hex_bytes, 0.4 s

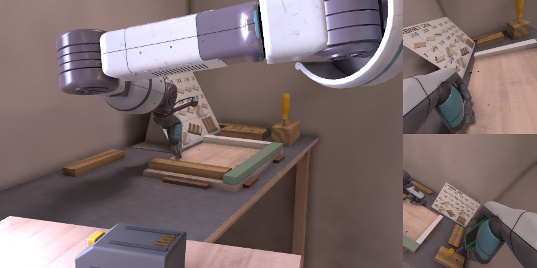R 348 -55 1678, 0 100 -1, -89 0 45, 35, tips 7 27 151, 29 79 154, 7 87 155. L -74 382 1423, 15 99 1, 6 0 -100, 0, tips 24 -47 133, 28 -68 135, 9 -56 79. Base. Camera 1259, 0 21 98, 100 0 0

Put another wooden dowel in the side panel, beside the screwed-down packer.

800800800800800800D4280080080080080080080080080081680277A7F880A7FDFFF81281F8008007D7800800800800800800800
